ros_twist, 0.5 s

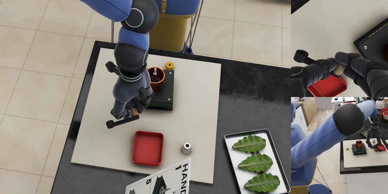R 733 23 92, 0 0 -100, -81 59 0, 4, tips 0 -17 176, 15 1 174, -15 18 178. Camera 1299 131 1122, -51 -6 -86, -15 99 2

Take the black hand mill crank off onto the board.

twist: {linear: {x: 0.000, y: -0.060, z: -0.023}, angular: {x: 0.00, y: -0.03, z: -1.84}}
gripper: {position: 0.000}
thumb: {thumb_x: 0.000, thumb_y: 0.000, thumb_z: 0.000}
index: {index_x: 0.000, index_y: -0.003, index_z: 0.000}
middle: {middle_x: 0.000, middle_y: -0.003, middle_z: -0.002}
